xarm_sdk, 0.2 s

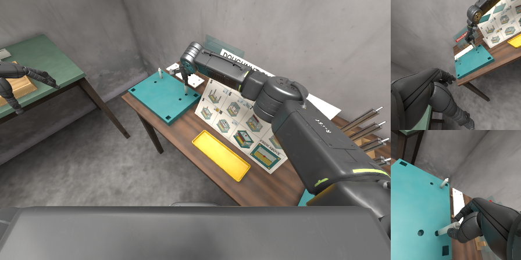R 666 49 117, 1 0 -100, 95 31 1, 4, tips 13 26 104, 13 48 105, 6 38 54, -8 35 48, -18 35 44. L 393 411 297, 0 0 -100, -91 43 0, 81, tips 13 10 103, 18 -89 104, 3 -90 105, -11 -90 102, -24 -88 86. Base. Head 0 58. Camera 122 2 575, 52 0 -85, 0 -100 0
right.set_servo_cartesian([665.7, 49.2, 117.1, 179.4, 0.3, 107.9])
right.set_gripper_position(43)
right.move_thumb(12.7, 26.4, 103.8)
right.move_index(13.3, 48.5, 105.0)
right.move_middle(5.6, 37.7, 54.4)
right.move_ring(-8.3, 35.3, 48.2)
right.move_little(-18.4, 34.8, 43.8)
left.set_servo_cartesian([392.6, 410.7, 296.8, 180.0, -0.1, -115.2])
left.set_gripper_position(850)
left.move_thumb(12.7, 10.4, 103.3)
left.move_index(17.7, -89.0, 104.3)
left.move_middle(3.4, -89.5, 105.2)
left.move_ring(-10.5, -90.1, 102.1)
left.move_little(-23.7, -87.9, 85.7)
base.move(0.0, 0.0, 0.0)
head.move(0.0, 58.3)

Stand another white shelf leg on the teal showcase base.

right.set_servo_cartesian([666.0, 50.3, 117.2, 179.4, 0.3, 107.9])
right.set_gripper_position(0)
right.move_thumb(12.7, 32.5, 102.3)
right.move_index(14.1, 42.8, 103.3)
right.move_middle(5.6, 37.8, 54.4)
right.move_ring(-8.4, 35.0, 48.4)
right.move_little(-18.2, 34.8, 43.7)
left.set_servo_cartesian([392.7, 410.9, 296.7, 180.0, -0.1, -115.1])
base.move(0.2, 0.0, 0.0)
